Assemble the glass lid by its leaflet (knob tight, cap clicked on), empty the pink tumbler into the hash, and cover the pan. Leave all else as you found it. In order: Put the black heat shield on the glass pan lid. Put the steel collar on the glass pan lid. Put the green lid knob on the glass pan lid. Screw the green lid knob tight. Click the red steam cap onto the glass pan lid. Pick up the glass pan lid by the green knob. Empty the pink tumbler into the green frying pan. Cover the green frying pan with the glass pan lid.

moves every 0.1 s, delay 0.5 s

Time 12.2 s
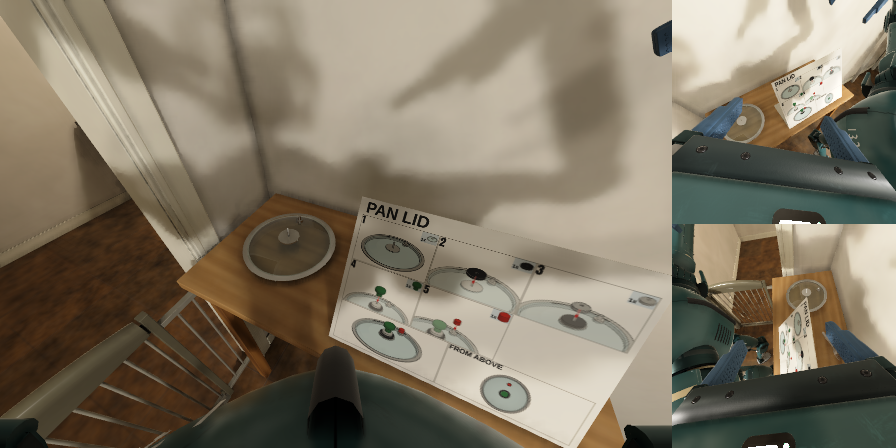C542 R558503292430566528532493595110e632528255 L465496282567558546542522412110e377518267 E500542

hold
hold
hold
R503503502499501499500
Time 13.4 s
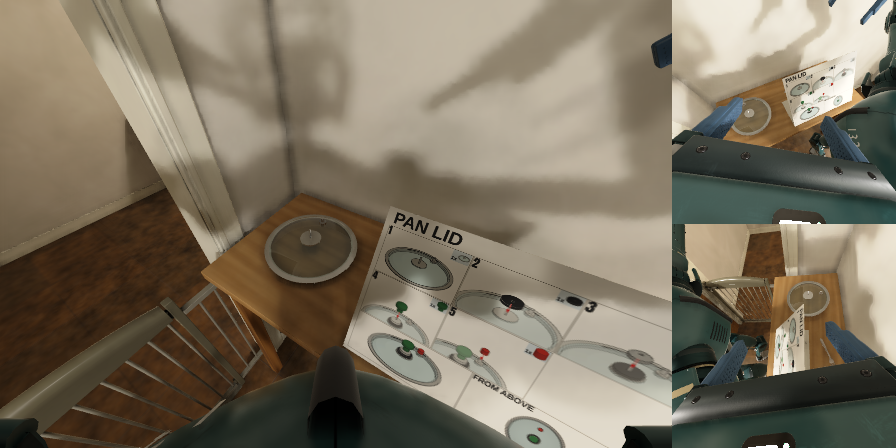C542 R561505293434569530536495593110e633529250 L465496282567558546542522412110e377518269 E500542

R534529513493515493500
R535529513493515493500
R534529513493515493500
R532527512494514493500
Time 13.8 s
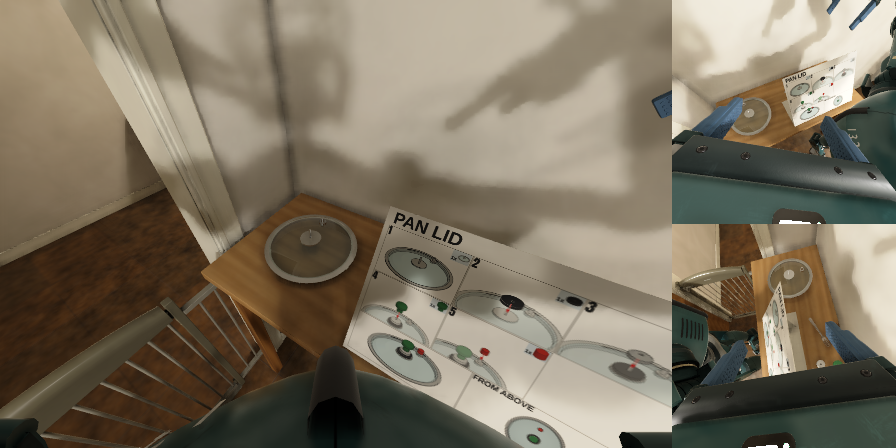C542 R574516299445576534553499585110e635532242 L466496282567558546542522412110e377518269 E500542

R529524511494512494500
R523519509496510495500
R516513506497507496500
R509507503498504498500
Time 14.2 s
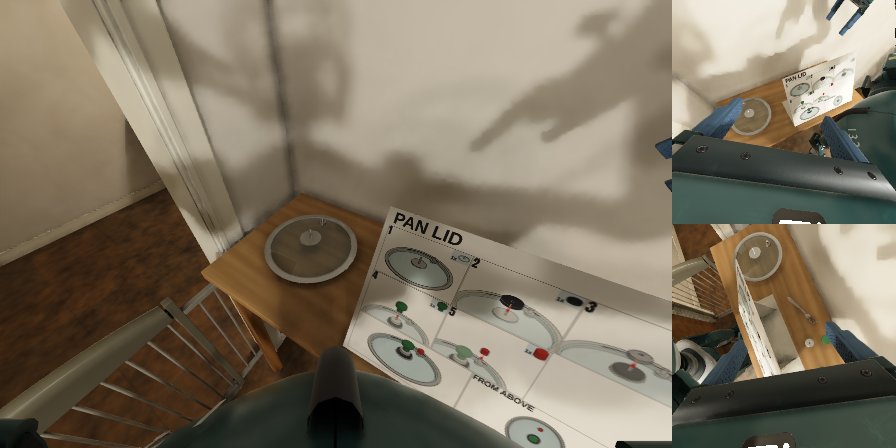C542 R591530305463586536572502569110e635534235 L466496282567558546542522412110e377518269 E500542

hold
hold
R500500500
hold
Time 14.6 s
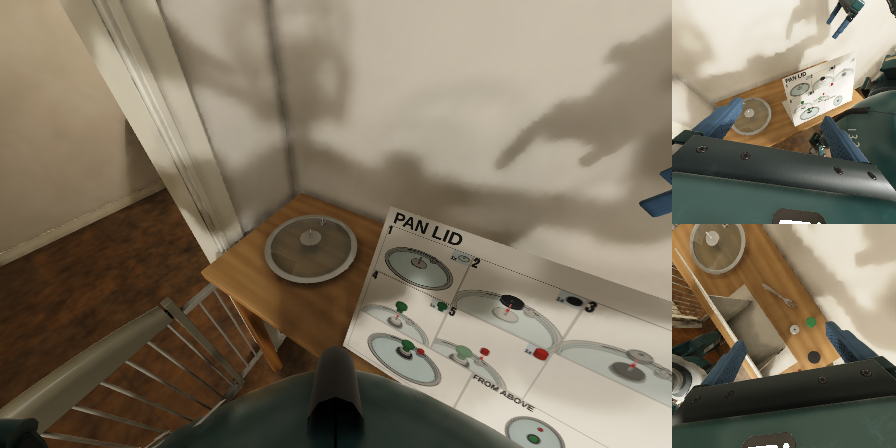C542 R601539310475590535582501557110e635534233 L466496282567558546542522412110e377518269 E500542

hold
R500498500 L500498500
R500491500e500492501 L500491500e500491500
R500483500e500483501 L500483500e500483500
R500476500e500478501 L500477500e501477501
R500474499e500478503 L500474500e502475502
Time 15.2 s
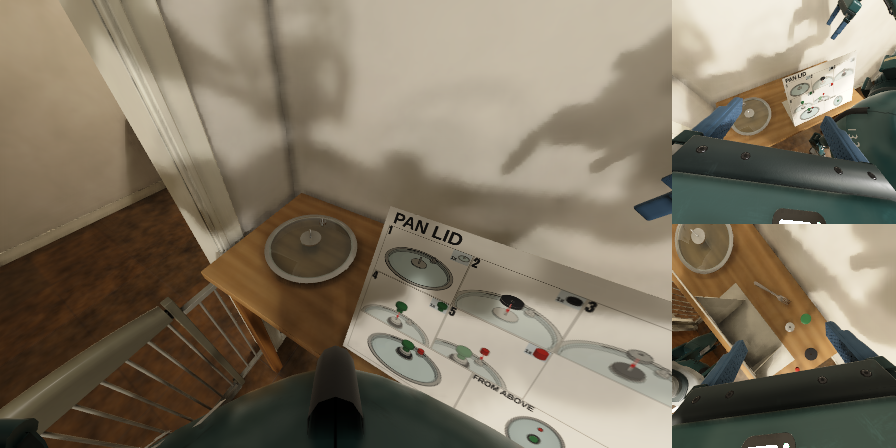C542 R603541310478591534584500554110e635534233 L466496282567558546542522412110e377518269 E500542

R500475500e500478502 L500475500e501476501
R499479500e500478500 L500479500e500478500
R499484500e500478497 L500484500e497482498
R500491500e500485496 L500492500e498489497
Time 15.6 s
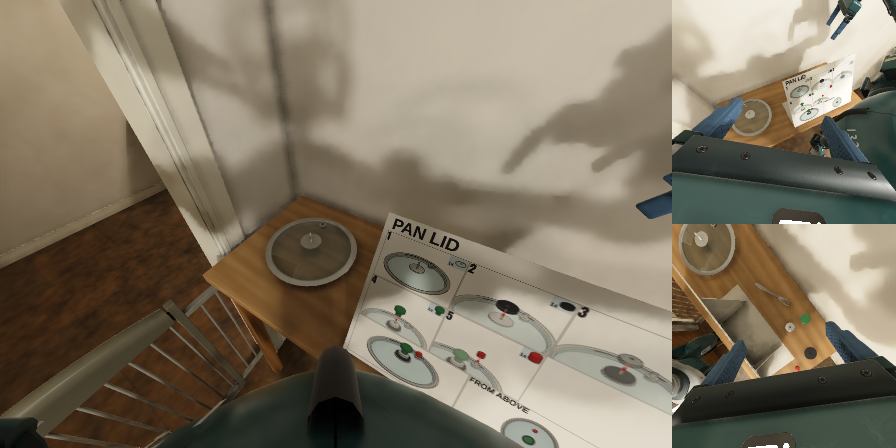C542 R603540310478591534584500554110e635534234 L465495282567558546542522412110e378517269 E500542

L500498500
hold
hold
hold
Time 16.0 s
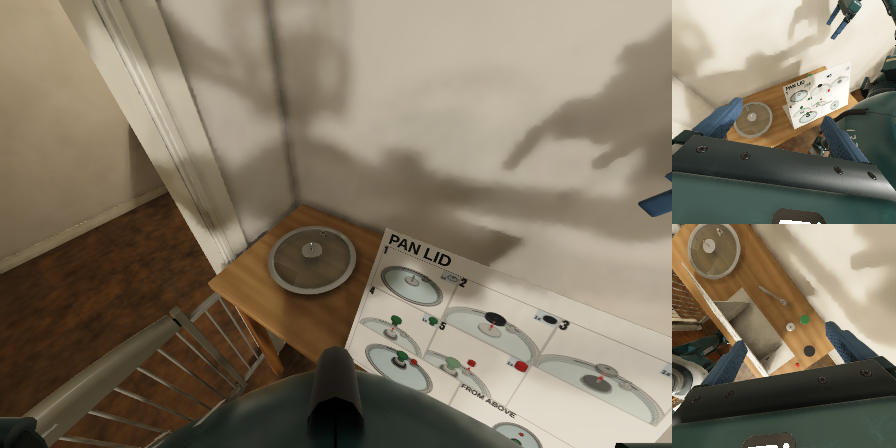C542 R603540310478591534584500554110e635536234 L465495282567558546542522412110e378518270 E500542

R501503500500500499460
R502509499500501499460
R504518498500502499464
R506526498
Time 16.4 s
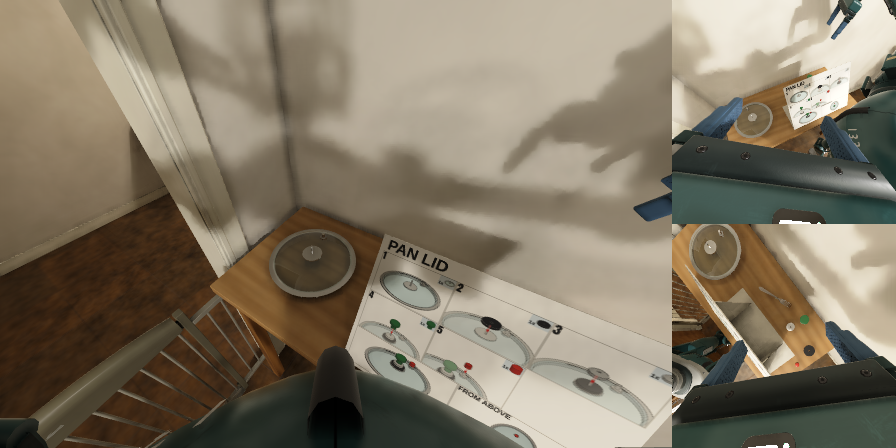C542 R603541310478591534584500554110e635534233 L466496282567558546542522412110e377518269 E500542

R509535497499503500500
R511542496500504500500
R513548497500504500500
R515551498499505500500
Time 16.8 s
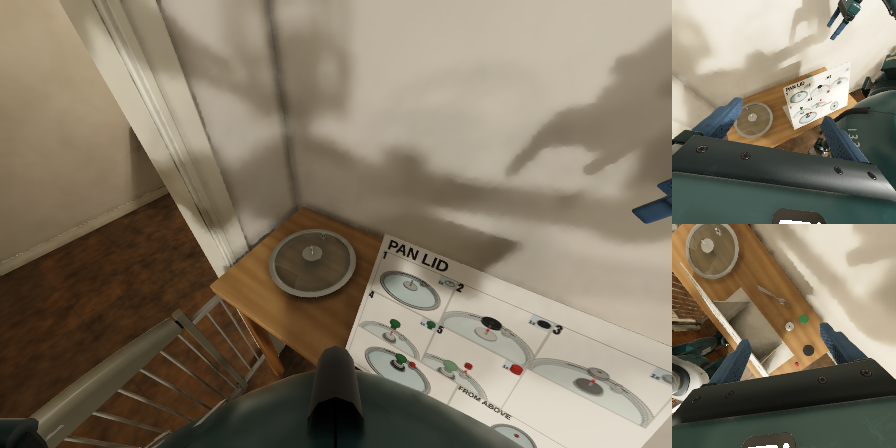C542 R604544310479592534584500554091e635535232 L466496282567558546542522412110e377518269 E500542

R517554499498505499500e498500487
R519556500498505498500
R520557500498505498500
R520558498498506498500
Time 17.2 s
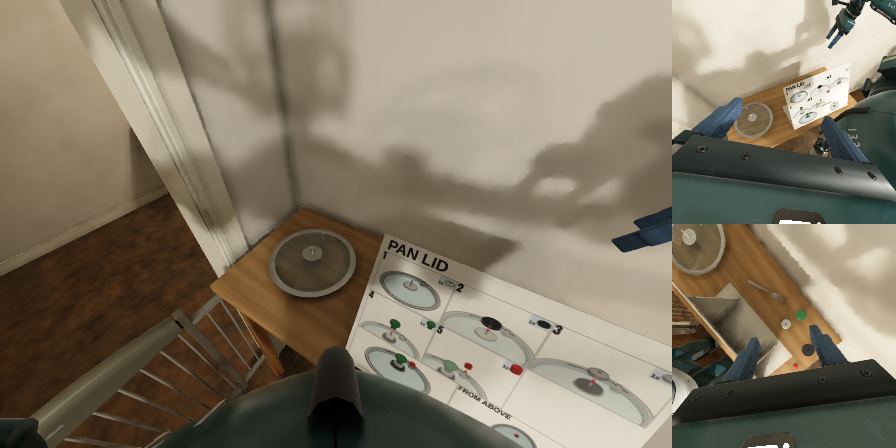C542 R608560309481592535587499550069e634534222 L466496282567558546542522412110e377518269 E500542

R521557495499507499500
R521555492500508500500
R522552486502510500500
R521549481504511501500e498499492
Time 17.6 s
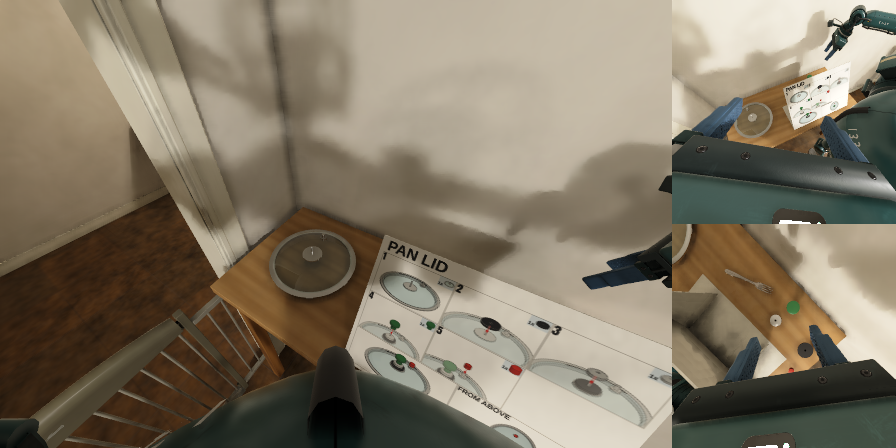C542 R615584309484593533590500543069e633534216 L466497282567558546542522412110e377518269 E500542

R519543478506511501500e497499488
R516537478507511501500
R511531482506509501500
R507527487505506501500
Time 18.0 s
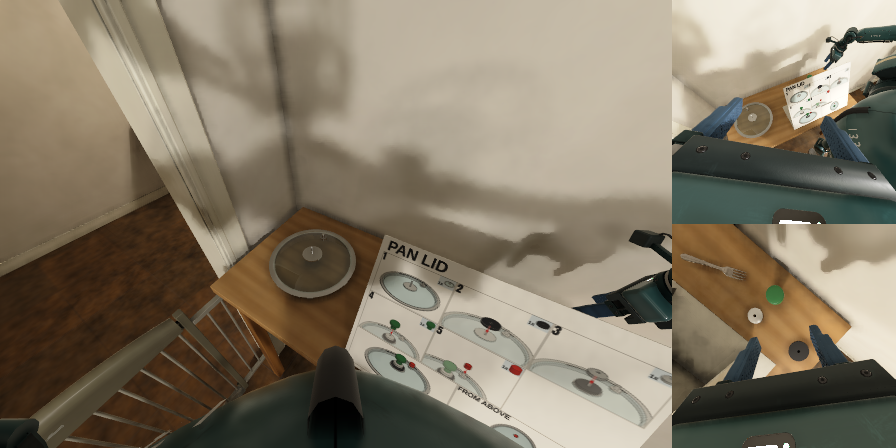C542 R624608307488593534594500534069e633533216 L465497282567558546542522412110e377518269 E500542

R504520493
R502513496501501500500
R500507499
hold
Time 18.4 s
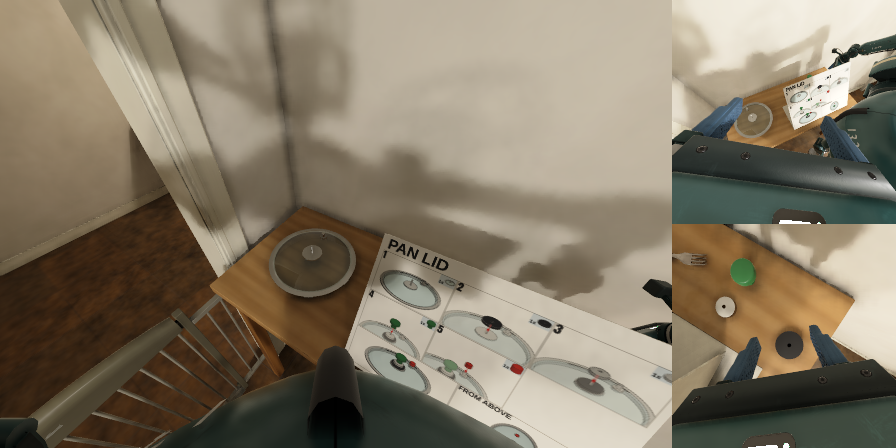C542 R631625298493590543598500518069e632531213 L466496282567558546542522412110e377517269 E500542

hold
hold
R500501500
R499503500
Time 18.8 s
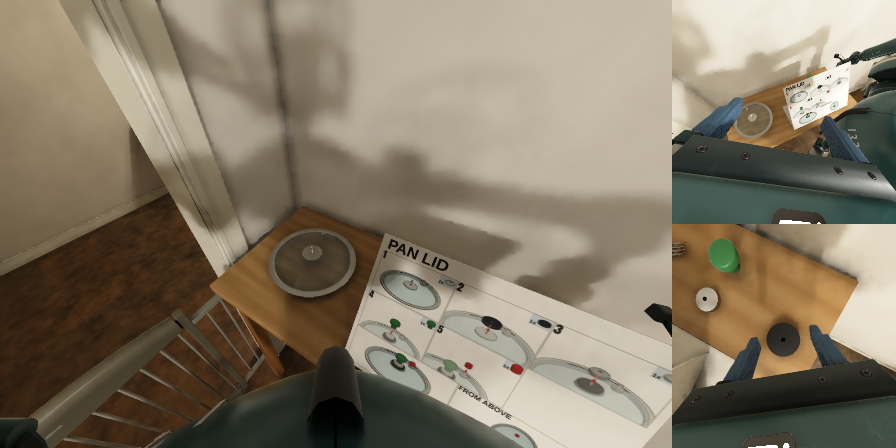C542 R632632295493588546599500514069e633532215 L466496282567558546542522412110e377517269 E500542

R498505500
R498505501
R498505501
R498505500
R499505500500501500500
R499505500
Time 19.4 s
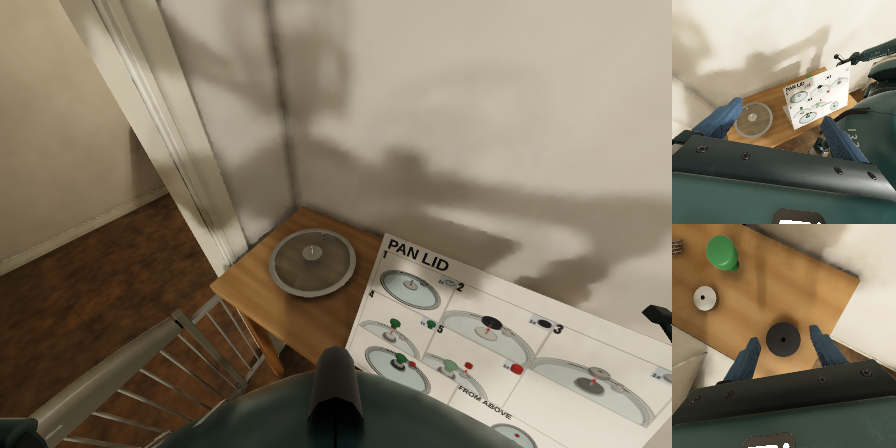C542 R632633295494588546599500514069e633532216 L466496282567558546542522412110e377517269 E500542

R500505500
R500505500
R500505500
R500505500
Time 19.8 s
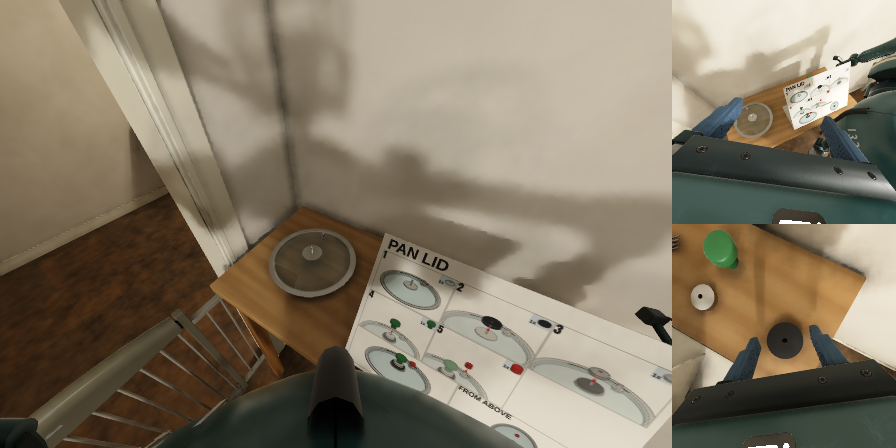C542 R631636295494588546599500514069e634532217 L466496282567558546542522412110e377517269 E500542

R500506500
R500506500
R500500500
hold
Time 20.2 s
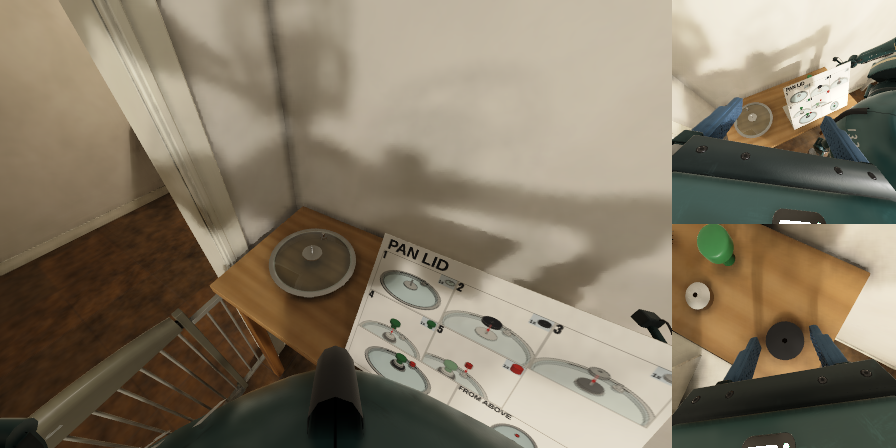C542 R631638295494588546599500513069e634533219 L466496282567558546542522412110e377517269 E500542

hold
hold
hold
hold
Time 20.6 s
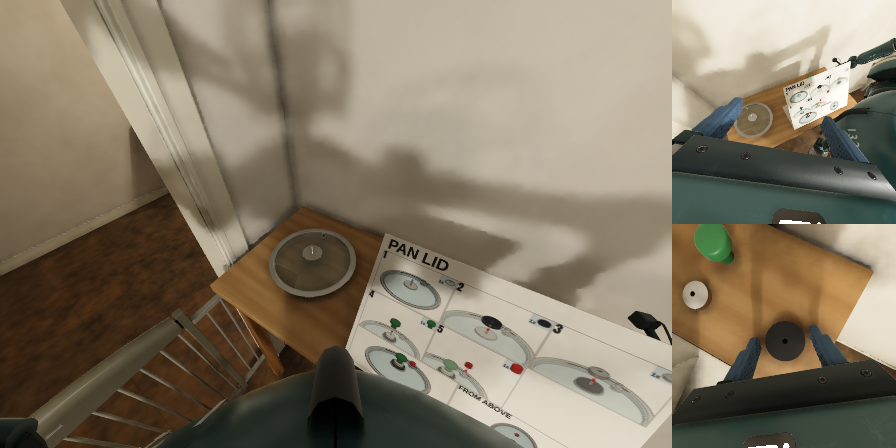C542 R631639296494588547599500513068e634534221 L466496282567558546542522412110e378517270 E500542

R501500500500500500494
hold
hold
hold
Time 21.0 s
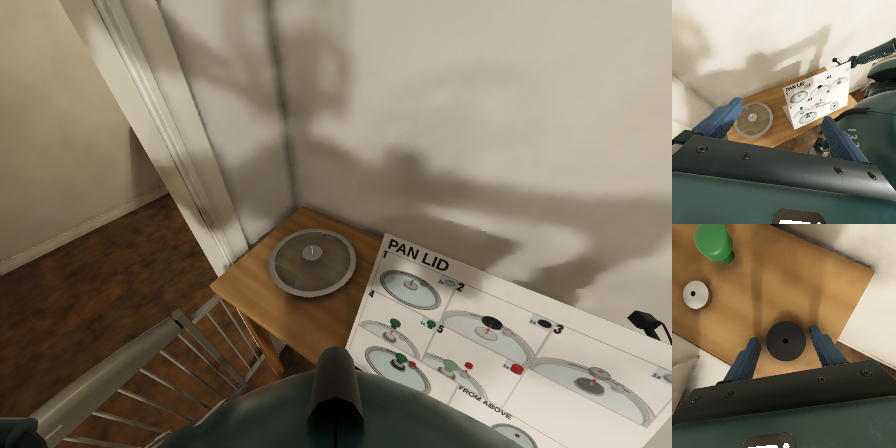C542 R631639296494588546599500514069e634533220 L466496282567558546542522412110e377517269 E500542

R500500500500500500493
hold
R500500500500500500493
hold
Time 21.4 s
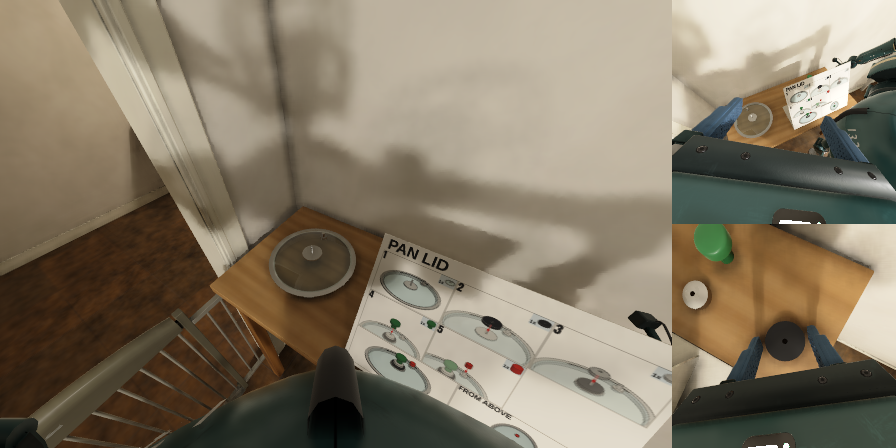C542 R631639295494588546599500514063e634533220 L466496282567558546542522412110e377517269 E500542

R500500500500500500493
hold
hold
hold
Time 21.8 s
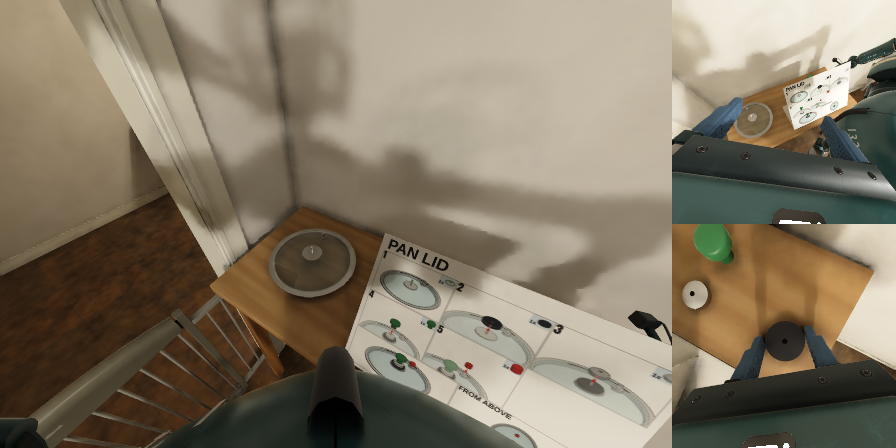C542 R631639295494588546599500514056e634533220 L466496282567558546542522412110e377517269 E500542

R500495500
R500489501
R499480505500499500500
R496473510499498500500
R492467518498498500500
R486465526497498500500
R478467532497498499500
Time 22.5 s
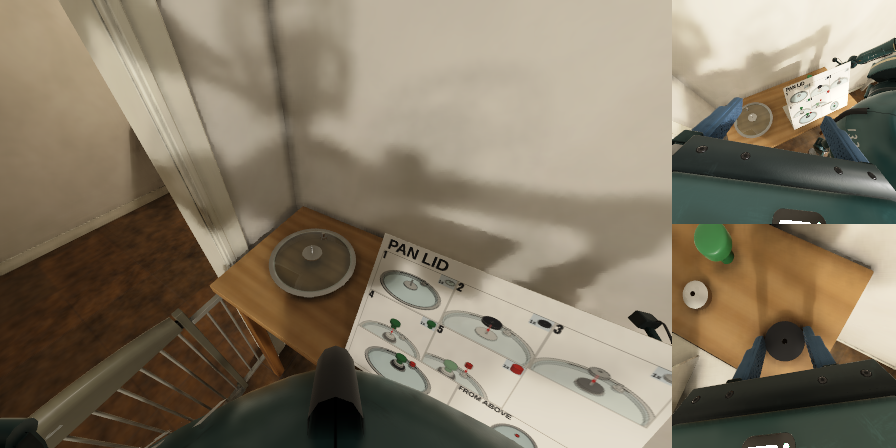C542 R631637295494588546599500514052e634533218 L466496282567558546542522412110e377517269 E500542

R470473535497499500500
R462480536497502500500
R456485536498504500500
R452490533499505500500
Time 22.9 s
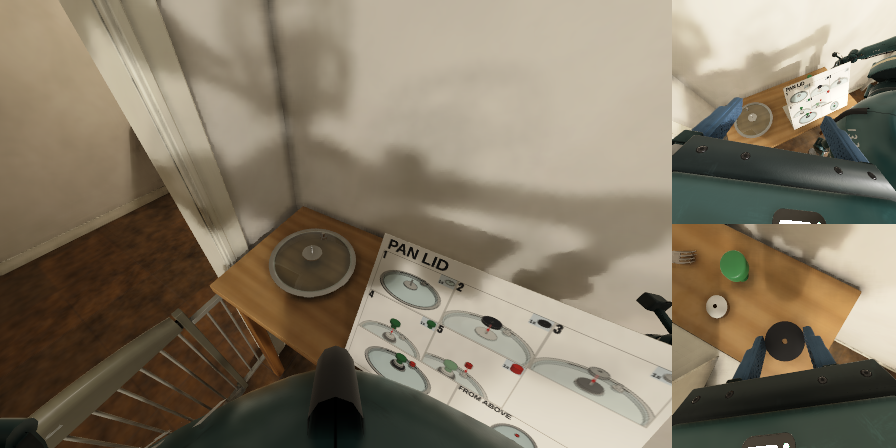C542 R630627300493589545599500516052e633531216 L466496282567558546542522412110e377517269 E500542

R449493531499505500500
R448495529499507500500
R447495528499508500500e492514554
R445496528499508500500
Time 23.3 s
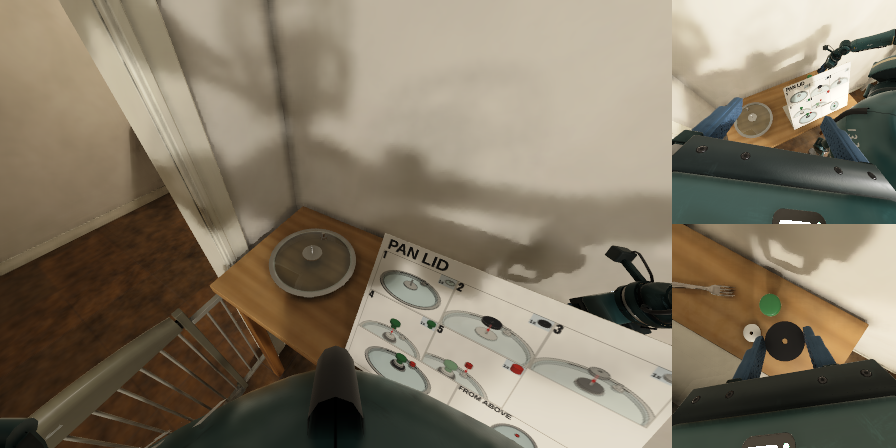C542 R618615314493591540599500516052e635534224 L466496282567558546542522412110e377517269 E500542

R445495528498508500500
R446496528498509500500
R446494528498510500500
R446493527497510501500e463507556
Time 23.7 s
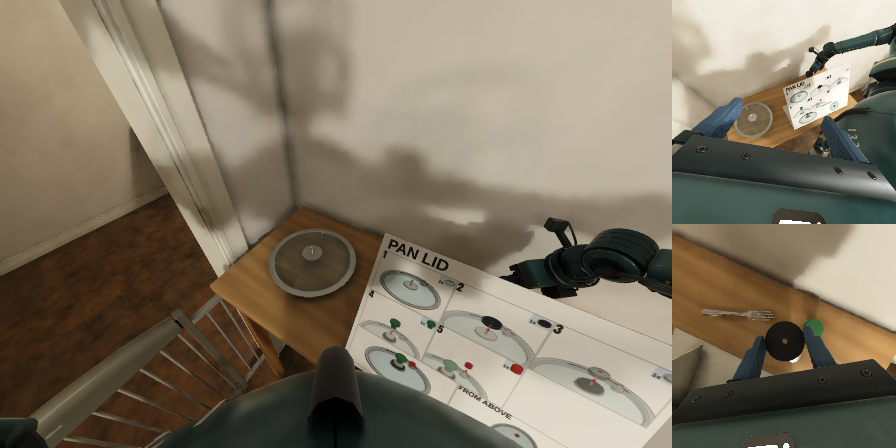C542 R596612327497592539600500508052e635541242 L466496282567558546542522412110e377517269 E500542

R446493527497509501500e458503553
R446493527497509500500e453503549
R446493527497509500500e450501544
R445493526498510501500
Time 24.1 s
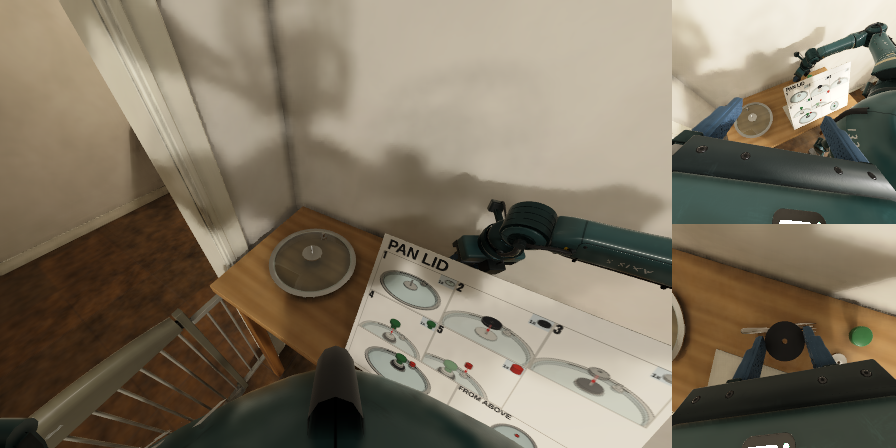C542 R573610339502593537600500496052e627546267 L466496282567558546542522412110e377517269 E500542

R443494524499510501500
R442496521501509500500
R441498519502509500500
R441502516504509499500
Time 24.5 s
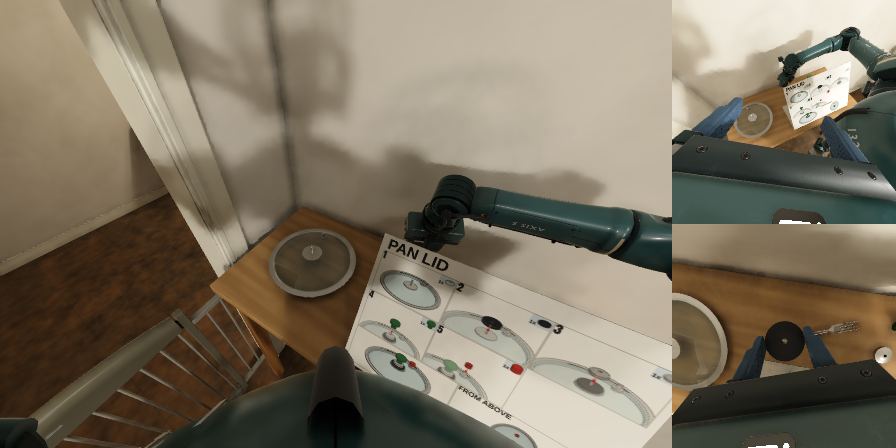C542 R550607350506595532598500481052e609549290 L466496282567558546542522412110e377517269 E500542

R443505512505509498500
R445510508506508497500
R449514506507506497500
R456518503508505497500
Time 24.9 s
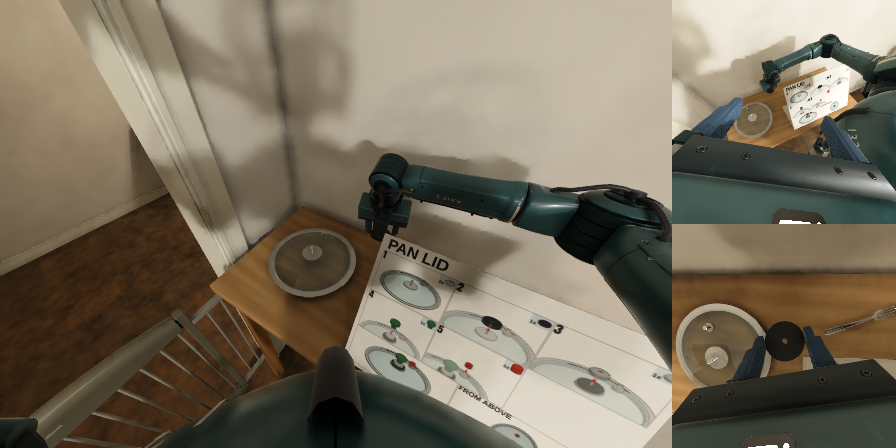C542 R526604360510595528595500467052e585549305 L466496282567558546542522412110e377517269 E500542

R464521502507504497500
R475522501505503498500
R483520500503502499500
R491517500502501499500
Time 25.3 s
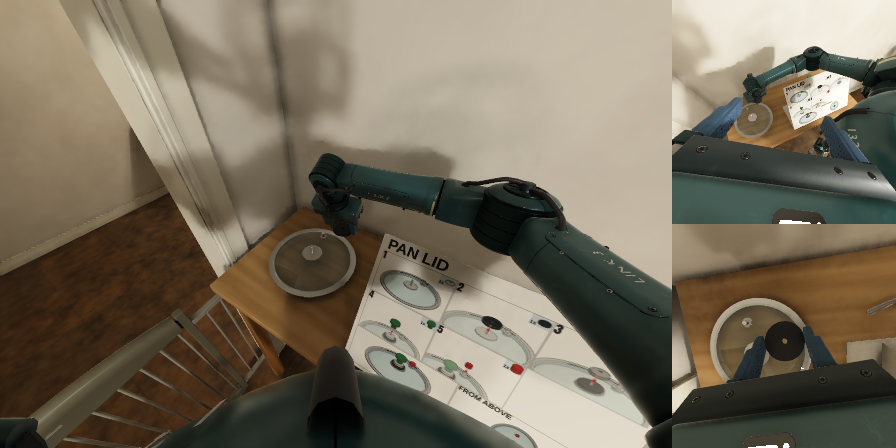C542 R502606365517593532589499455052e558550310 L466496282567558546542522412110e377517269 E500542

R495513500
R498508500
R499504500
hold
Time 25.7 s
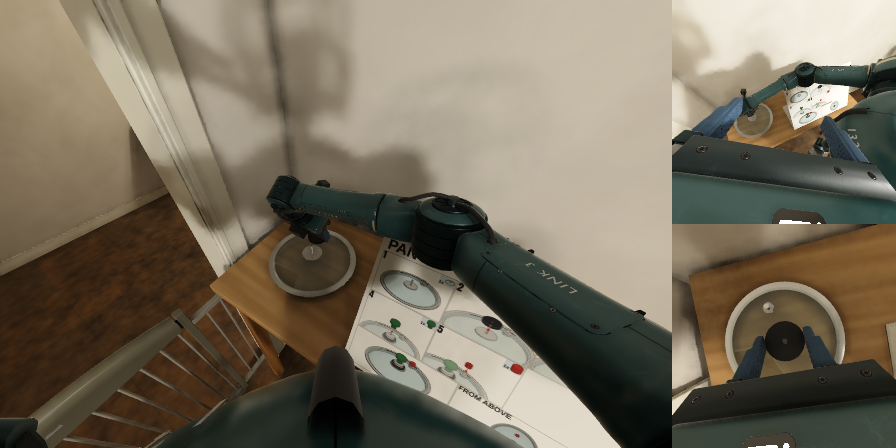C542 R486614366523589539586500449052e537554306 L466496282567558546542522412110e378517269 E500542

hold
hold
R499501500
R498502499
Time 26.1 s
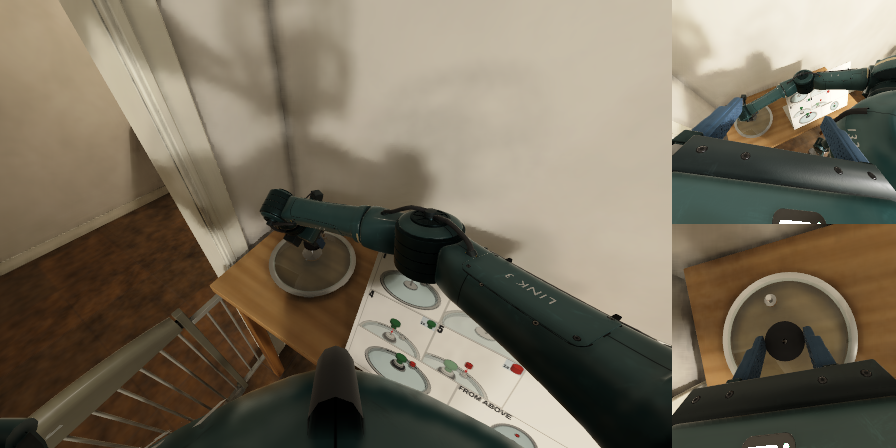C542 R483620366525588540585500448052e532557304 L466496282567558546542522412110e377517269 E500542

R497503499
R497503499
R498504499
R499505500
R500506500500501500500
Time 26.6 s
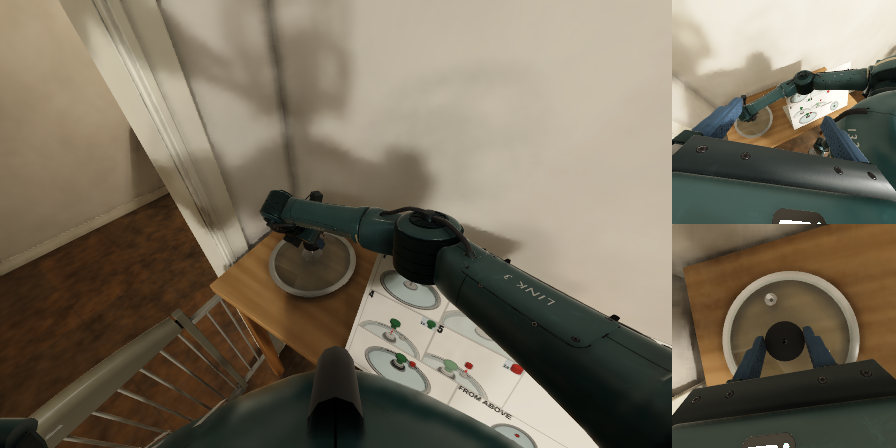C542 R483621366524588540585500448052e531557304 L466496282567558546542522412110e377517269 E500542

R500506500
R500505500
R500505500
R500505500
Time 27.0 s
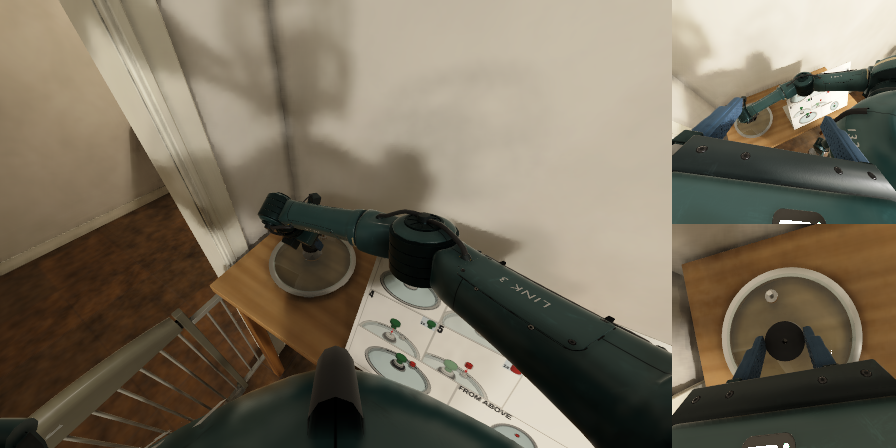C542 R482622366525588540585500448052e530558303 L466496282567558546542522412110e377517269 E500542

R499506500
R500506500
R500506499
R500505499
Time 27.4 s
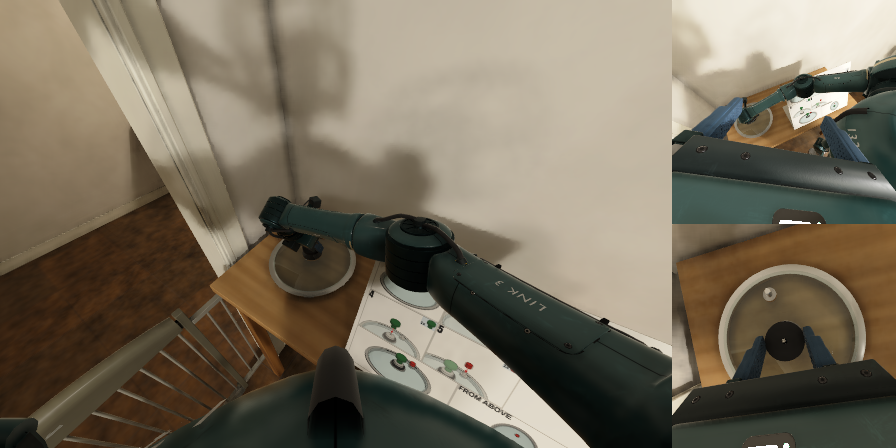C542 R482625366525588540585500447052e528559302 L466496282567558546542522412110e377517269 E500542

R500505500
R500505500
R500505500
R499504500
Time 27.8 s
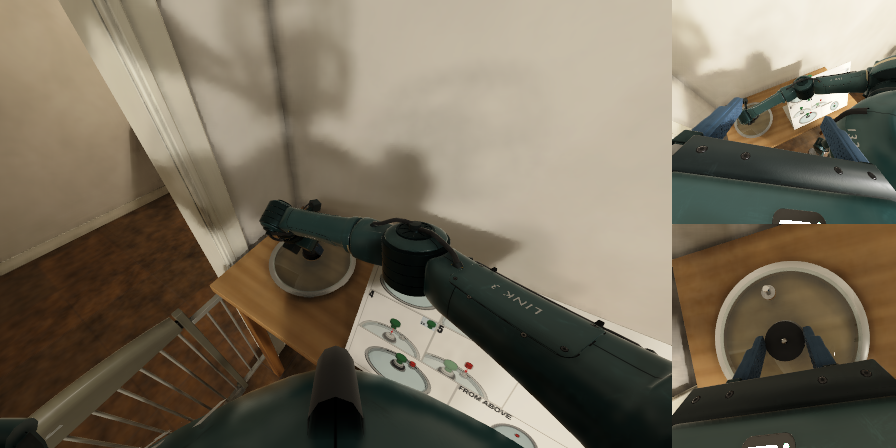C542 R482627366525588540585500447052e527560301 L466496282567558546542522412110e377517269 E500542

hold
hold
hold
R500500500
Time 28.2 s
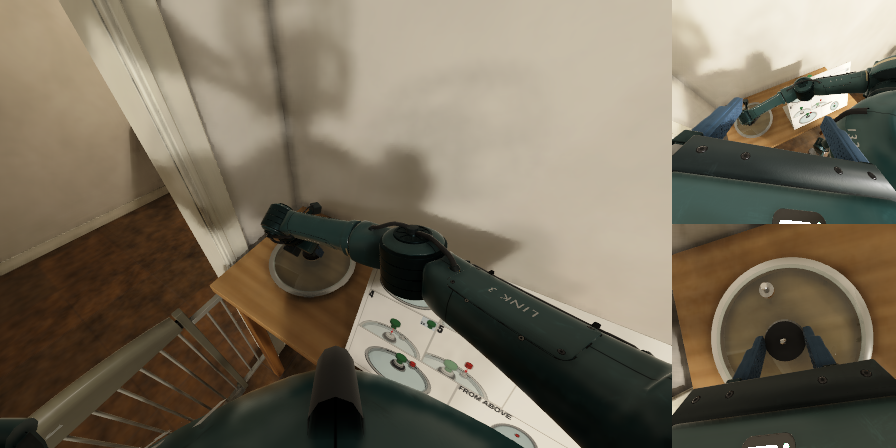C542 R482629366525588540585500447052e526561300 L466496282567558546542522412110e377517269 E500542

hold
hold
hold
R500500500500500500514
hold
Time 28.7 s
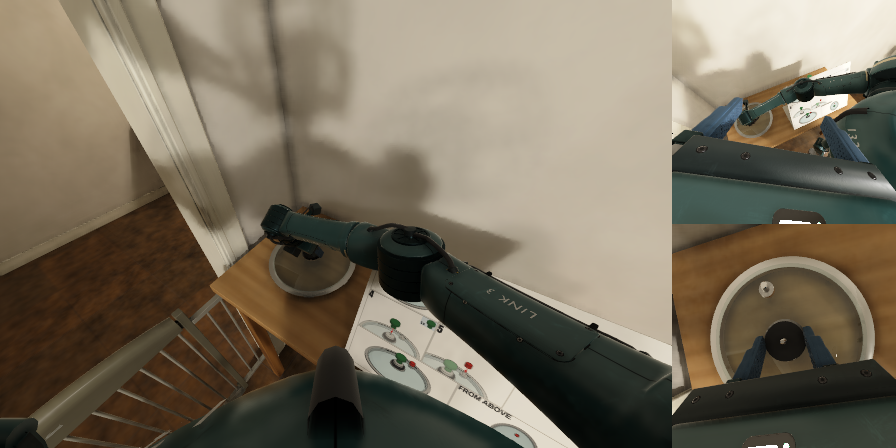C542 R482629366525588540585500447052e526561300 L466496282567558546542522412110e377517269 E500542

hold
hold
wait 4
R500499500
R501495500
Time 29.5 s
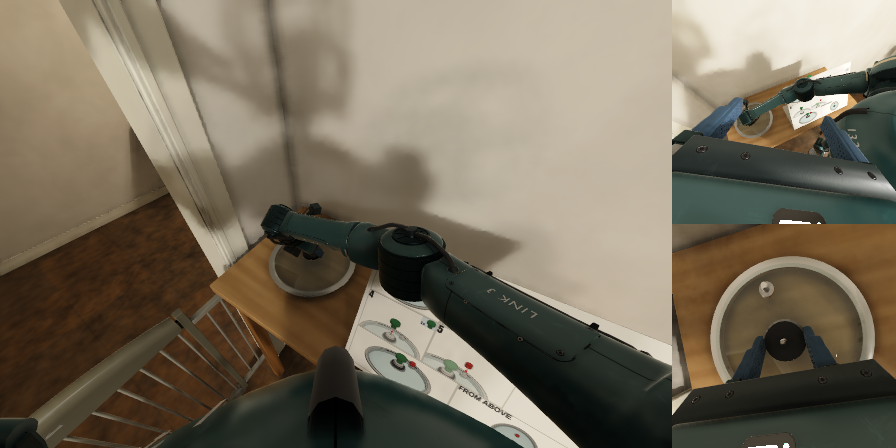C542 R482629366525588540585500447058e526561300 L466496282567558546542522412110e377517269 E500542

R505488501500499500500
R510478502501499500500
R518469503502500499500
R527462503502501498500
R536459501502504498493
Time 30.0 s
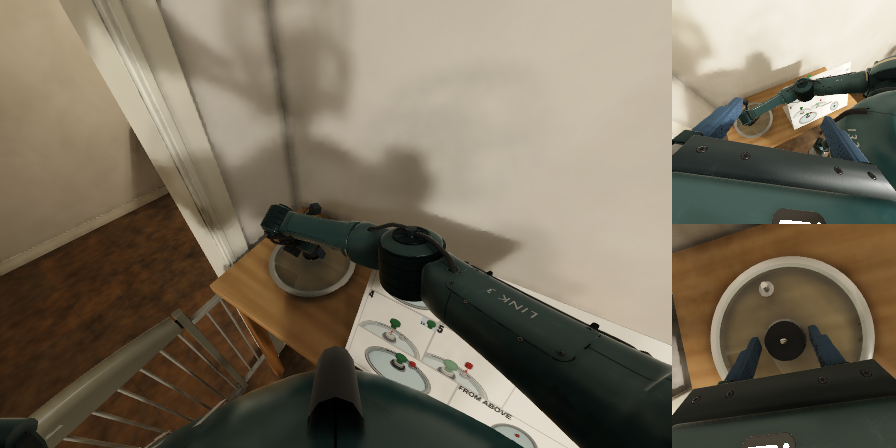C542 R482629366525588540585500447066e527561300 L466496282567558546542522412110e377517269 E500542

R543458499503509498500
R547457495503514497500
R547456490503521496500
R545457486503527496500
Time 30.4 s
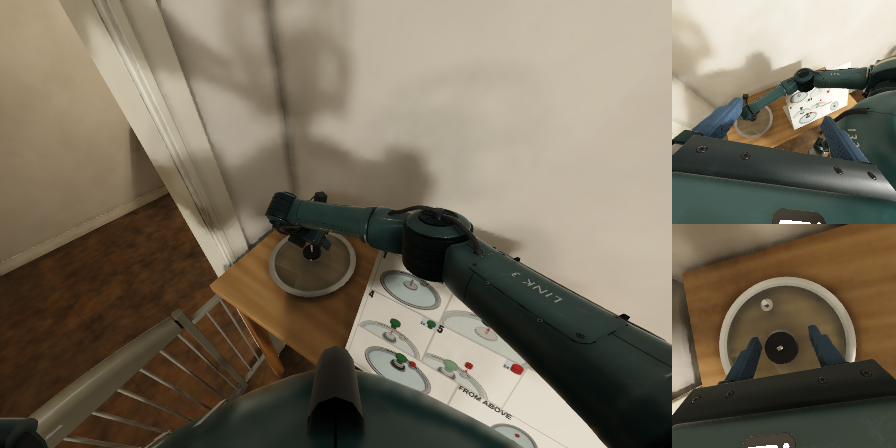C542 R487619367525587542585500448066e535557305 L466496282567558546542522412110e377517269 E500542

R541459481502532496500e513471502
R538462478501535496500e508461501 Le500499499
R536465475501536496497e507460499
R535470473501536496500e509466497
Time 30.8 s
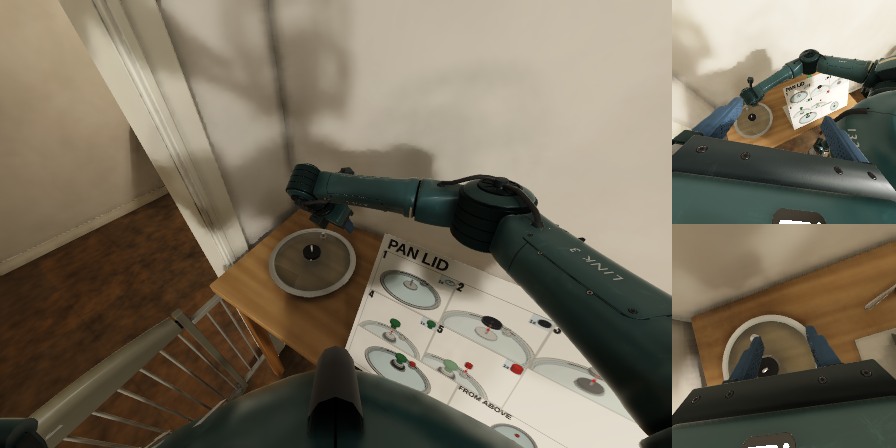C542 R508598365537584541574500432059e556546310 L466496282567558546542522412110e377517269 E500542

R537474472500536497500e513465495
R540482471499535499500e520466493
R544492472499532500500e529471490
R548503474500527501500e535474487
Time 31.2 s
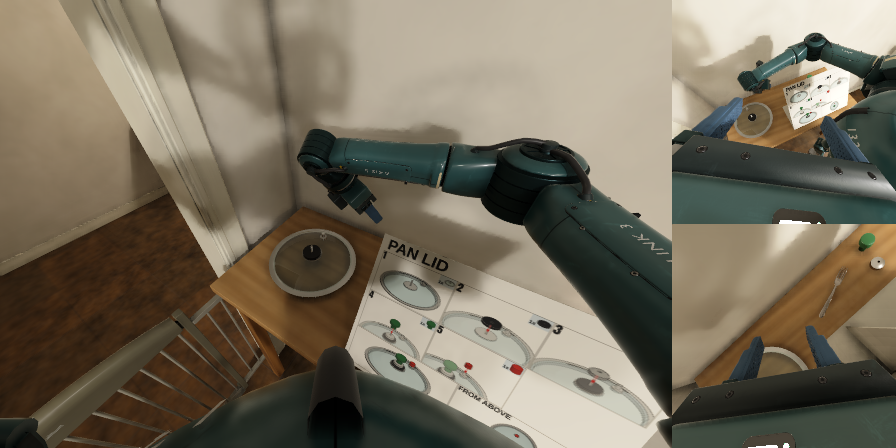C542 R524582356556580521534500406059e561532311 L466496282567558546542522412110e377517269 E500542

R550515477500520502500e537478485
R551525480500512503500e541491485
R551533483500506504500e544504485
R549538485501502504500
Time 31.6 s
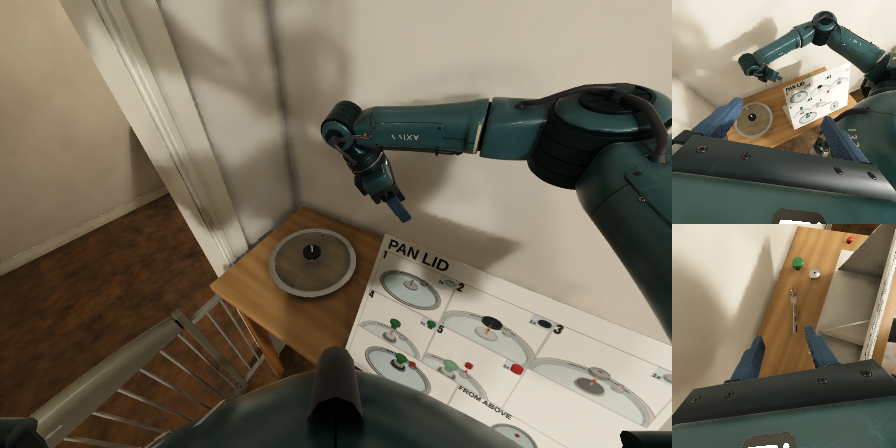C542 R541575344561579492487500401056e570519308 L466496282567558546542522412110e377517269 E500542

R547541485501498504500e544518482
R545542483501496504500e544522479
R544543480501496504500e542524476
R541543478502496504500e541528472
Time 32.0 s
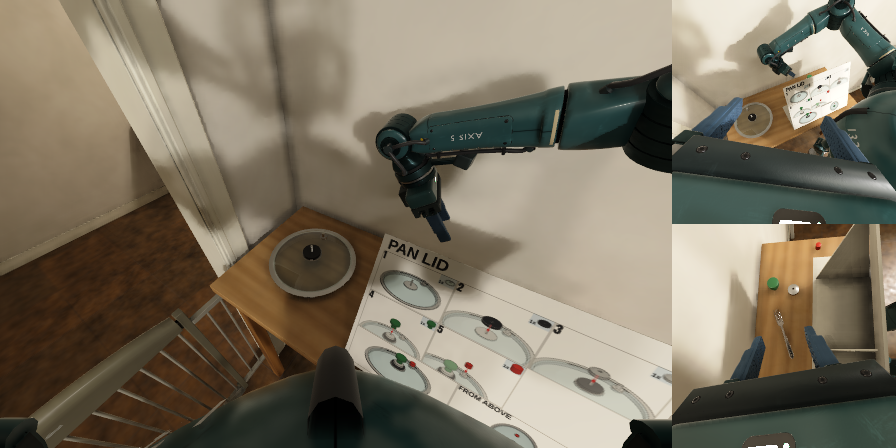C542 R560582336556581481468500405056e583513303 L466496282567558546542522412110e377517269 E500542

R537542475501496504500e540535468
R533541474501497503500e535536467
R529540474501498502500e526528471
R522538478501498502500e517524476
